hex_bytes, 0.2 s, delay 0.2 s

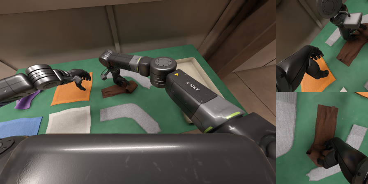R -77 545 357, 76 62 -18, -60 78 14, 26, tips 15 26 124, 21 67 125, 4 67 125, -12 66 122, -28 69 109. L -306 456 306, 0 100 0, -10 0 -100, 55, tips 15 -12 124, 21 -82 125, 4 -82 125, -13 -82 122, -28 -85 110. Base. Head 0 60. Camera 1406, 0 88 48, 100 0 0

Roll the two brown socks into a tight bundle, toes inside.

80A8047D3800800800C9480082D7F37FF7F08038008008008007BF8007FF7BD8008008008008008008006C7800800800800800800800800800800800800800800800800800800800800
